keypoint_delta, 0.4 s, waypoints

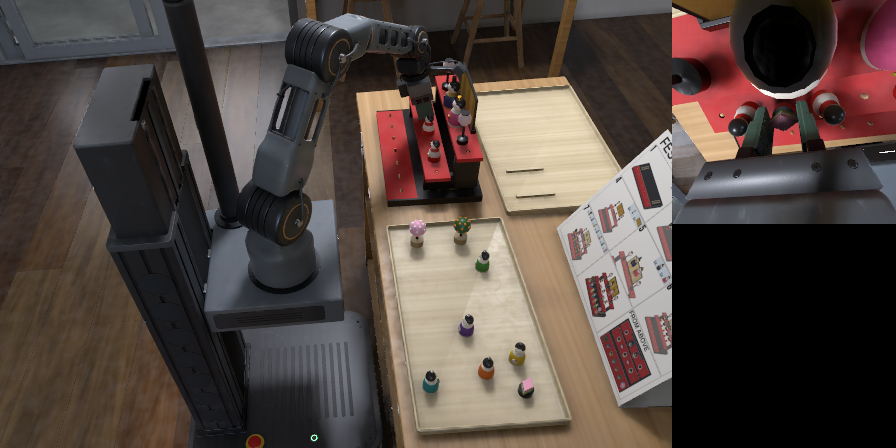R 170 852 1218, 24 97 1, 3 0 -100, 31. Base. Camera 962, -4 72 70, 100 6 0

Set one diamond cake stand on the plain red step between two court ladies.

R500504500500500494500500506 B500500500
